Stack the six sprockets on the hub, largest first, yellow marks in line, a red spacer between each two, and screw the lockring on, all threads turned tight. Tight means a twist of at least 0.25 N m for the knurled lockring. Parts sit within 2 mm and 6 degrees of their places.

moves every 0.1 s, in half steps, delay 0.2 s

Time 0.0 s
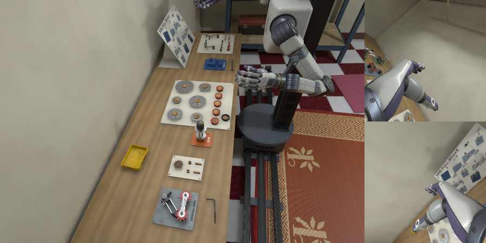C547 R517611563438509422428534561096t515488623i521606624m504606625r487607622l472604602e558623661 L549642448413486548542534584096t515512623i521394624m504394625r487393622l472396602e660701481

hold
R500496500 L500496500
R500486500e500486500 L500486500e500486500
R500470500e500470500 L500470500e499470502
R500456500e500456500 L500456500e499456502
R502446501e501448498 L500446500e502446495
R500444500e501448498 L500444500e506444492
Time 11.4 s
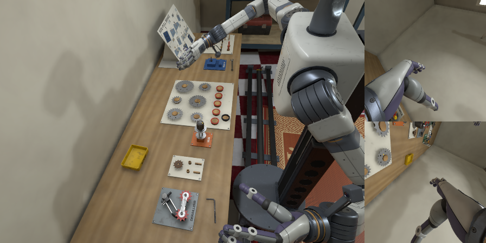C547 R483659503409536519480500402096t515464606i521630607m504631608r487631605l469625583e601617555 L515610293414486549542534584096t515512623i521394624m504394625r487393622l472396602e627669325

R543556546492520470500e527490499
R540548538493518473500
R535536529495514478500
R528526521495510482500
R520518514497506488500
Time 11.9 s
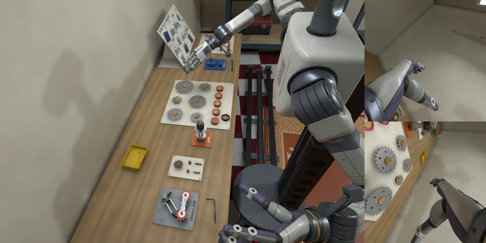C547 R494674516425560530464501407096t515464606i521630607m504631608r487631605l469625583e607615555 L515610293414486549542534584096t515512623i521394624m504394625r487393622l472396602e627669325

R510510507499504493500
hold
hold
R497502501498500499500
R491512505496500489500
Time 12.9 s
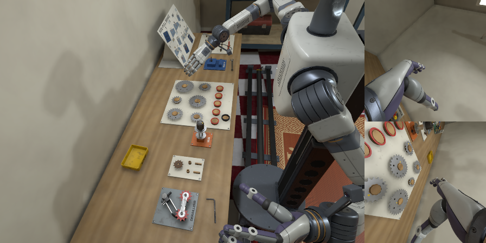C547 R496684521445578529458504409096t515464606i521630607m504631608r487631605l469625583e601617555 L515610293414486549542534584096t515512623i521394624m504394625r487393622l472396602e627669325

R474534510487502466500
R474534510487502466500
R473536512487502466500
R473536512487502466500t500501500i500499500r500499501l500499501
R473536512488502464500i500499501m500499501
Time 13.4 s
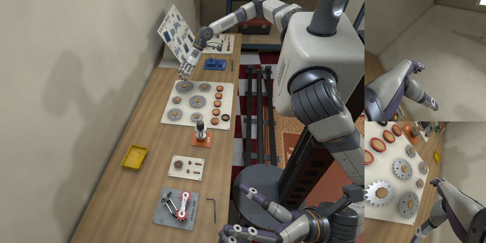C547 R490693523471594519459506409096t515464607i521630607m504631608r487631605l469625583e585623553 L515610293414486549542534584096t515512623i521394624m504394625r487393622l472396602e627669325

R475536511487502466500
R476532509489502471500
R481526507493500477500
R489514504496500485500
hold
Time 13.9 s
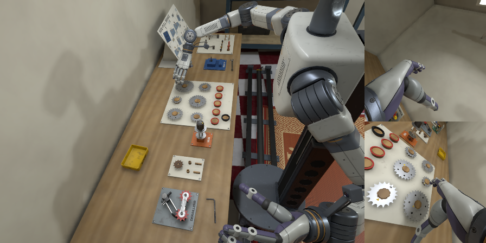C547 R485702525499600508460507409096t515465607i521629608m504630609r487630606l469624584e568629546 L515610293414486549542534584096t515512623i521394624m504394625r487393622l472396602e627669325

hold
hold
hold
hold
R501516503
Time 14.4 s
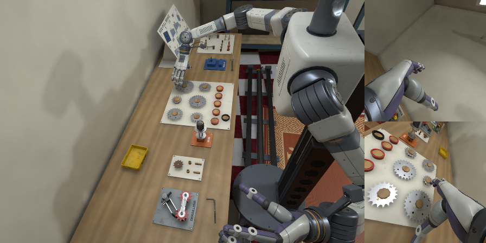C547 R484703525504600507460508408096t515465607i521629608m504630609r487630606l469624584e566630545 L515610293414486549542534584096t515512623i521394624m504394625r487393622l472396602e627669325

R502532505
R502540505
R503534503502500501500
R501522503
hold
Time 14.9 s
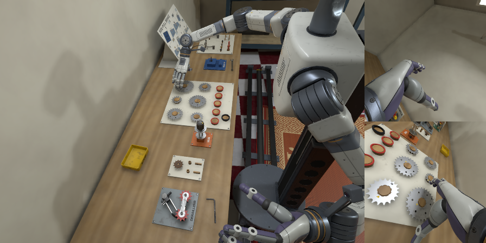C547 R484709526504600507460508408096t515465607i521629608m504630609r487630606l469624584e565632544 L515610293414486549542534584096t515512623i521394624m504394625r487393622l472396602e627669325

hold
hold
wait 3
R500516496
R497530492
R497538492498500499500e488514488
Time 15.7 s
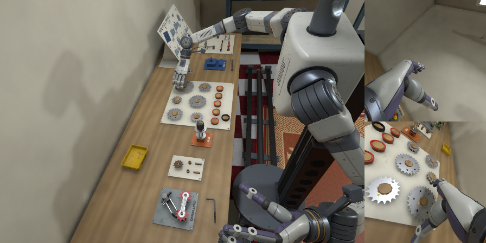C547 R485712526503600508460508409096t515465607i521629608m504630609r487630606l469624584e565634543 L515610293414486549542534584096t515512623i521394624m504394625r487393622l472396602e627669325

R497532497e489510491
R500522500
hold
R503502503
R503500508
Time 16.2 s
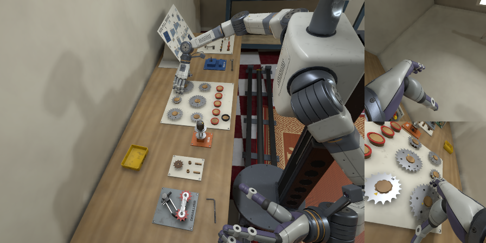C547 R484718525504600507460508408096t515465607i521629608m504630609r487630606l469624584e563637541 L515610293414486549542534584096t515512623i521394624m504394625r487393622l472396602e627669325

Rt500506507i500488510m500488510r500488510l502492509
R501500503t500511509
Rt500510508i500486510m500498501r500487509l502491509
Rt500508505i500500499m500504495r500498501l501489509
Rt500505503i500502497r500501498l500489509
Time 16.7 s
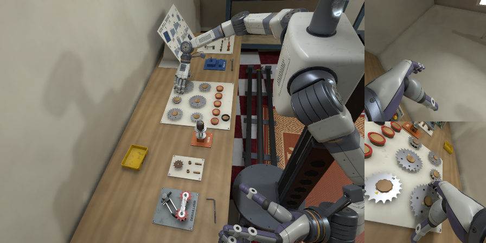C547 R484718525503600507461507408096t515474615i521621616m504623616r487619615l471616594e563637541 L515610293414486549542534584096t515512623i521394624m504394625r487393622l472396602e627669325

Rt500504502l500490507
Rt500504502l501488507
Rt500506503r501499500l501491505
Rt500506504r501499500l500496502
Rl500497502
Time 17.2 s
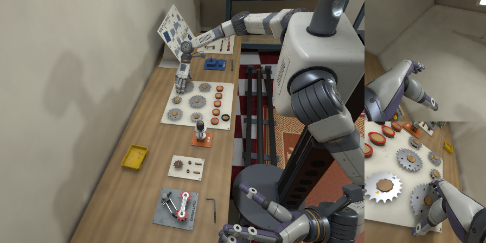C547 R485718526503600507460508408096t515482620i521624612m504627611r487622612l472598606e563637541 L515610293414486549542534584096t515512623i521394624m504394625r487393622l472396602e627669325

Rt500507503r500500501
Rt500512502r500501500
Rr500499500
Rr500499500
Rt500499500
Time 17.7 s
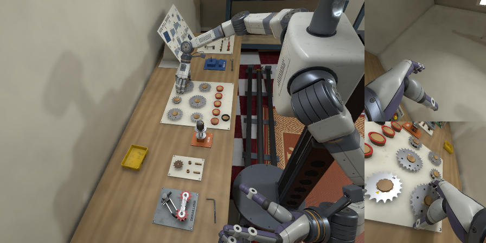C547 R485718526503600507460508409096t515496624i522624612m504627611r487623611l473594608e563637541 L515610293414486549542534584096t515512623i521394624m504394625r487393622l472396602e627669325

Rt500496500
Rt500487496i500498501m500499500l499516491
Rt500493498i499496502m500498501l499523485
Rt500501499i499494503m500497501r500498501l499519487
Rt500506501
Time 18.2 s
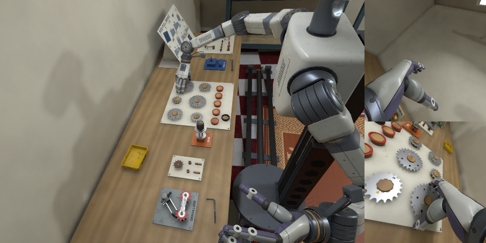C547 R485718526503600507460508409096t515489623i522624612m504627611r487623611l472602604e563637541 L515610293414486549542534584096t515512623i521394624m504394625r487393622l472396602e627669325

hold
hold
hold
hold
hold
hold
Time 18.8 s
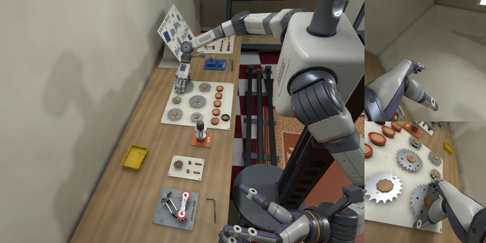C547 R485718526503600507460508408096t515494623i521623613m504625612r487622612l472615594e563637541 L515610293414486549542534584096t515512623i521394624m504394625r487393622l472396602e627669325

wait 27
R499502502t500503501i500494503m500498501
R498502499t500504501
Rt500511501i499491504m500497501r500498501
Rt500513501i499490504m500496501r500498501
Ri499490504
Rr500498501
hold
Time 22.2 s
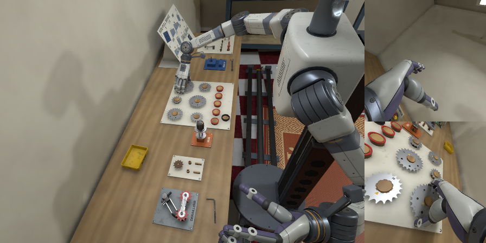C547 R484719525503600507460508408096t515499624i522621614m503623612r487621612l472615594e563637541 L515610293414486549542534584096t515512623i521394624m504394625r487393622l472396602e627669325

hold
R500500500
R499500497
R499498497
R498496499
R498494499m501498501
R500494500i499492504
R500494500
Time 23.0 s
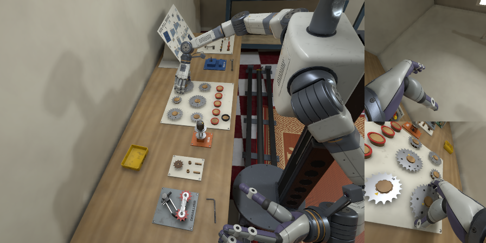C547 R484718525504600507460508409096t515498624i522620614m503623612r487620613l472615594e563637541 L515610293414486549542534584096t515512623i521394624m504394625r487393622l472396602e627669325

Rt501511502m500498501
Rr501499501
hold
hold
R501494498r500498501
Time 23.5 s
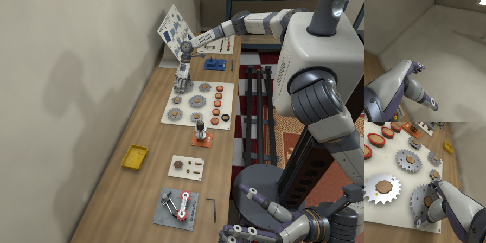C547 R484718525504600507460508409096t515498624i522620614m504623613r487620613l472615594e563636542 L515610293414486549542534584096t515512623i521394624m504394625r487393622l472396602e627669325

R501488498
R500480500500502500500t500512501
R499474497500504500500
R501460483499510502500
R505450465499514502500
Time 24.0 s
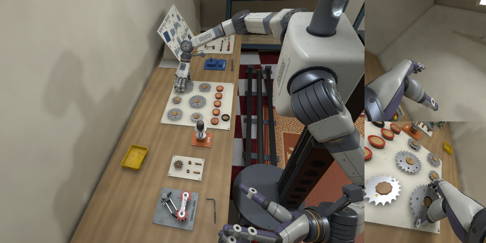C547 R484716525504600507460508409096t515498624i522620614m504622613r487620613l472615594e564635542 L515610293414486549542534584096t515512623i521394624m504394625r487393622l472396602e627669325

R511454437499518502500
R516466415500520500500e521474516
R518472403497520501500e510476511
R516474402497520501500
R516474402497520501500
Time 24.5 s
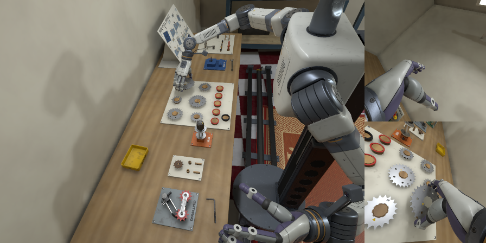C547 R487705511504600507447507415096t515498624i522620614m504622613r487620613l472615594e570628547 L515609293414486549542534584096t515512623i521394624m504394625r487393622l472396602e627669325

R516474402497520501500
R516474402497520501500
R516474402498520499500
R516474402498520499500
R516476402498520499500
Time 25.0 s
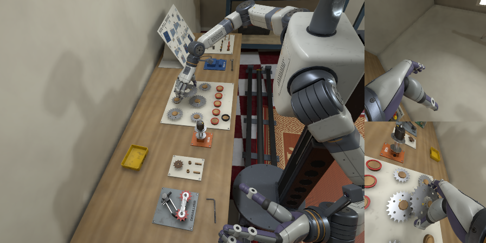C547 R490699486503600504434506425096t515498624i522620614m504622613r487620613l472615594e568626547 L515610293414486549542534584096t515512623i521394624m504394625r487393622l472396602e627669325

R516474402497520501500r500499500
R516474402499520502500t499512502e455512473
R517474404499520502500e449514466
R515474404500520500500i499493503r501500500e444518459
R514476412498520499500t501513501e447522456
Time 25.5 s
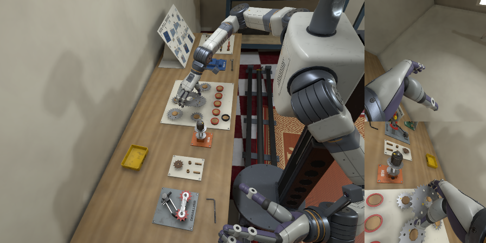C547 R494693462504600503422505438096t514498624i522620614m504622613r487620613l472615594e558629541 L515610293414486549542534584096t515512623i521394624m504394625r487393622l472396602e627669325

R513480423497516501500e452518456
R511486446499512502500r500499500e466514467
R506490468500508500500
R502496486
Rr499500500
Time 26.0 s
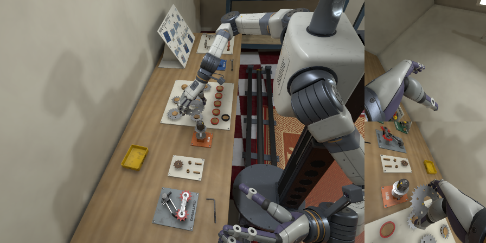C547 R497688443503600502414504449096t515498624i522620614m504623613r488620613l472615594e547633532 L515610293414486549542534584096t515512623i521394624m504394625r487393622l472396602e627669325

hold
hold
hold
hold
hold
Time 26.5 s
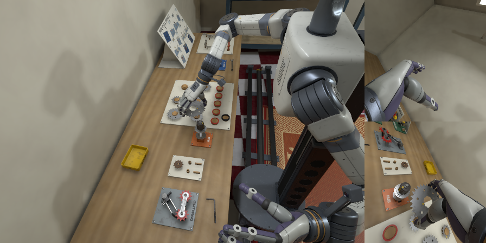C547 R497688442504600502414504450096t515499624i521620614m503623613r487621612l472615594e547633531 L515610293414486549542534584096t515512623i521394624m504394625r487393622l472396602e627669325

R507500479r501500500
R518500455502500501500
R526500433504498502500
R527502426
R526504428503500503500
R523508440
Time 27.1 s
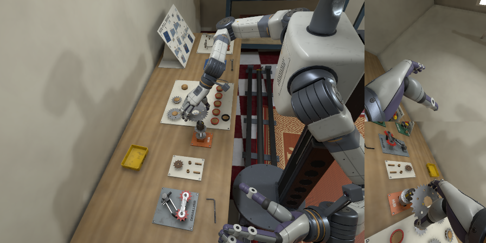C547 R501688433503600503414504450096t515499624i521620614m503623613r487621612l472615594e543636526 L515610293414486549542534584096t515512623i521394624m504394625r487393622l472396602e627669325

R514516465502500501500e480512467
R507524485
R501518498
hold
hold
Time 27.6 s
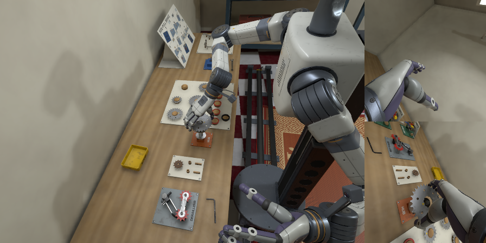C547 R505692422502600505414504450096t515499624i521620614m503623613r487621612l472615594e536641516 L515610293414486549542534584096t515512623i521394624m504394625r487393622l472396602e627669325

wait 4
R502502501502500501500
R504504502
R502504501
R499502502
R497500501
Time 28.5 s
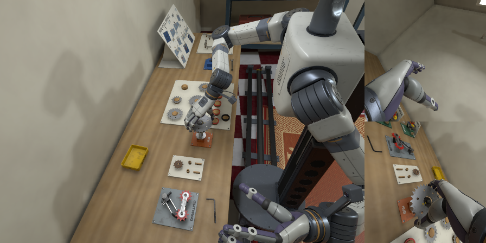C547 R505693422502600505414505450096t515499624i521620614m503623613r487621612l472615594e536641516 L515610293414486549542534584096t515512623i521394624m504394625r487393622l472396602e627669325

R497500501
R499500497t499512502i500494503r500499501
hold
R501500498t500513502r500498501
R502502501r500497501
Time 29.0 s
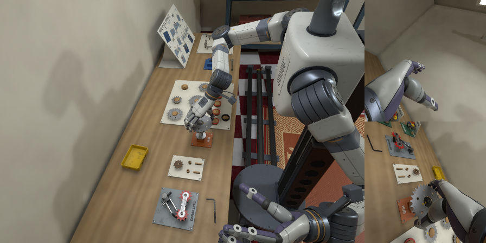C547 R505693422502600505414505450096t514498624i522620614m503623613r487621613l472615594e536641515 L515610293414486549542534584096t515512623i521394624m504394625r487393622l472396602e627669325

Rm501498500
Rr500498501
R500500500
R498500499
Rt501513501
Rm500498501
R500500500
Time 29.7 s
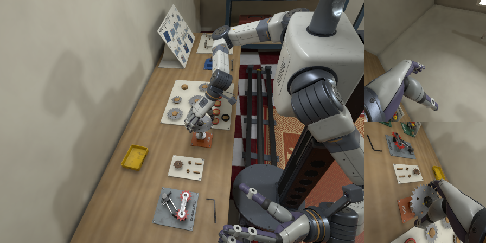C547 R505693423502600505414505450096t514498624i522620614m504623612r487620613l472615594e536642515 L515610293414486549542534584096t515512623i521394624m504394625r487393622l472396602e627669325

hold
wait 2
R500502500
R500504500t499512502r501498501
R500506500
R500510500
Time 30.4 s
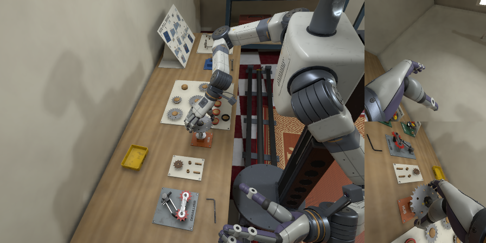C547 R505694423502600505414504450096t515499624i522621614m504623612r487620613l472615594e537642515 L515610293414486549542534584096t515512623i521394624m504394625r487393622l472396602e627669325

R500514500t501513501i499494503
R500518500r500498501
R498518499
R498518499
R500516500
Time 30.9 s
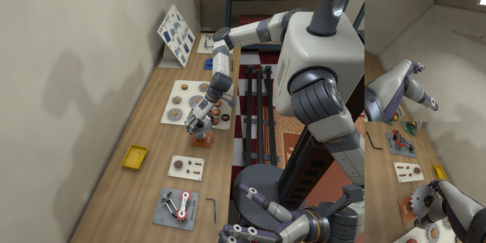C547 R505698423502600505414505450096t515499624i522621614m504623612r488620613l472615594e538644515 L515610293414486549542534584096t515512623i521394624m504394625r487393622l472396602e627669325

R500514500
R500512500
hold
R498504499t502509502i499495502
Rt500503501i500498501m500499500r500499500l500501500
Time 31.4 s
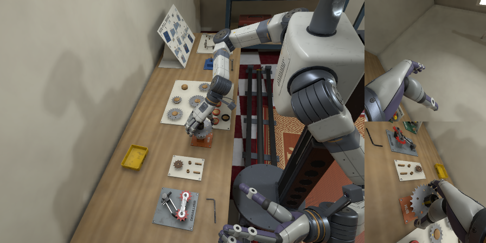C547 R505701423502600505414504450096t515499624i522621614m504623613r488620613l472615594e538646515 L515610293414486549542534584096t515512623i521394624m504394625r487393622l472396602e627669325

Rt497499500i500501499m500501499r500501499l500501499
R500500500t505497499i500504497m500504497r500504497l500503497
Rt500496499i500506496m500504497r500504497l499505495
Rt500480491i500506496m500504498r500506495l498507493
Rt497478490i500502498m500502500
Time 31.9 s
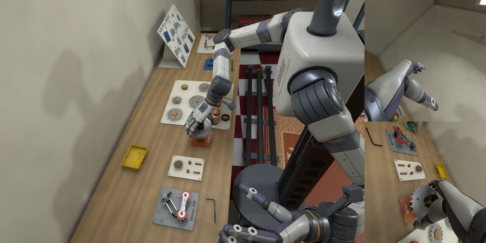C547 R505701422502600505414504450096t517495623i522623612m504625611r488623611l472617592e538646515 L515610293414486549542534584096t515512623i521394624m504394625r487393622l472396602e627669325

Rt498480489m500500501
Rt500489493i499500500
Rt500494496
R500498500t501498498
R500486500t500498498
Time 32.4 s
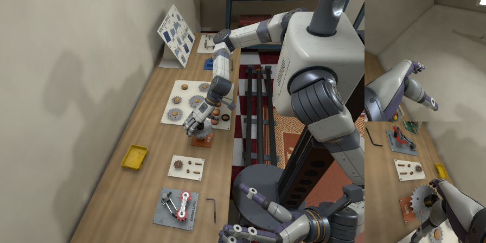C547 R505701423502600505414504450096t515469611i521627609m504627610r487628607l470623586e538646515 L515610293414486549542534584096t515512623i521394624m504394625r487393622l472396602e627669325

R500472500
R500460500e487476499
R501454498e487472501
R500458500e487474499
R501470498
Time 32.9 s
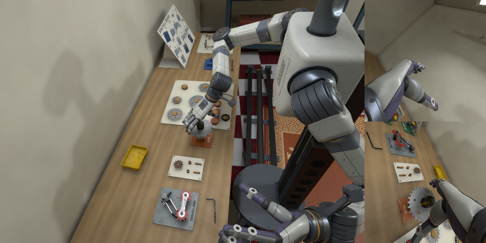C547 R505694423502600506414504450096t515466608i521627609m504627610r487628607l470623586e537642515 L515610293414486549542534584096t515512623i521394624m504394625r487393622l472396602e627669325

R500484500
hold
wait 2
Rt500500501i500499501
Rt500504505i501494506m501497503r500491504l500498502
Rt501511509i502490509m502491508r500456508l502478516
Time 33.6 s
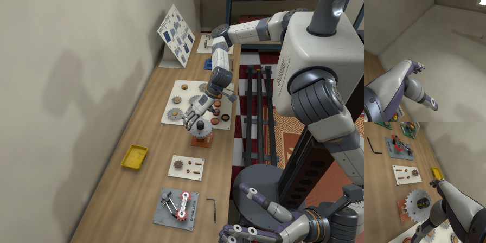C547 R505690422502600505414504450096t515466608i521627609m504627610r487628607l470623586e536640516 L515610293414486549542534584096t515512623i521394624m504394625r487393622l472396602e627669325

Rt500517511i503485511m502486511r501422485l505442517
Rt500517509i502485509m502484510r502430462l508424486
Rt501511506i501488506m501488507r501463455l506444458
Rr501491477l503478463
Rt500501501i500498501r501499490l500497482
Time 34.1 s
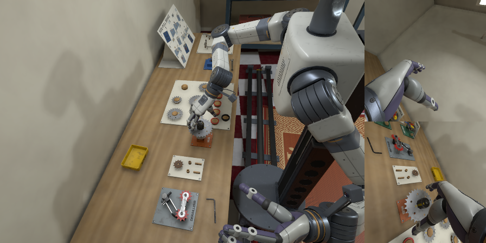C547 R505690422502600505414504450096t515487622i524608623m506609624r489541577l478541579e536640516 L515610293414486549542534584096t515512623i521394624m504394625r487393622l472396602e627669325

Rr500500496
R500488500t499502501i500498501m500498500r500500498l500501497
R500466500500496500500r500500499l501501498
R500446500499494502500t500504501r500500499
R501440503497492501500t500512503i500494502m500493501r500500497l501500498
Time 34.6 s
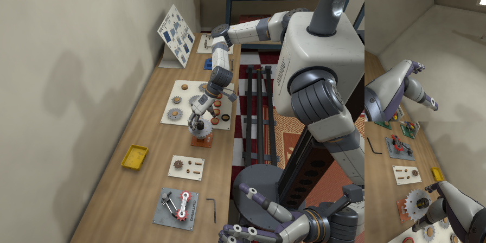C547 R505687422502600505414504449096t515489624i524604625m506605625r490540567l478539560e535638516 L515610293414486549542534584096t515512623i521394624m504394625r487393622l472396602e627669325

R507448510497492501500t500504500i500496500m500495500r500500499l501500500
R511464518498492499500t500501500i500499500m500501500
R514484526500492500500t500505500i500499500m500499500l500500499
R515500529497492501500t500501500i500503499m500496500r500500501l500500501
R519512531497492501500t500502499i500503498l500500501
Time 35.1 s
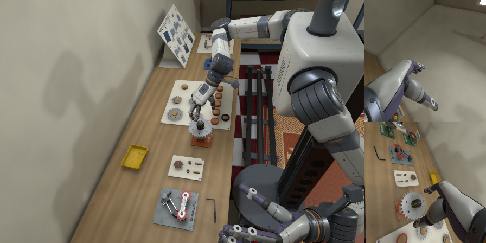C547 R507676426501600504418503443087t515497625i524596627m506602626r490540566l479539559e536632521 L515610293414486549542534584096t515512623i521394624m504394625r487393622l472396602e627669325

R520522533497492501500i500504498m500496500
R522528539497492501500t500503500i500496498m500496500e544502544
R523536541498492499500m500495500
R526540545498492499500t500505500i501496498m500495500
R528542545497490501500m500495500
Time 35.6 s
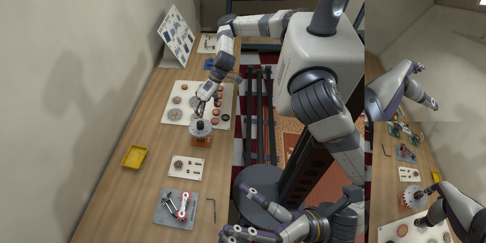C547 R512682434500600502422501437077t515501625i523591626m506594626r490540566l479539560e547633531 L515610293414486549542534584096t515512623i521394624m504394625r487393622l472396602e627669325

R525542546499490502500t500504500i500496500m500495500
R526544545499492502500i500498500m500499500
R524546539497492501500t500509500i499495500m500496499r500500498l500500498
R520550533497492501500t500502500i500499500m500499500r500500499l500500499
R513554525498492499500t500508500i500495500m500495500r500500498l500500499
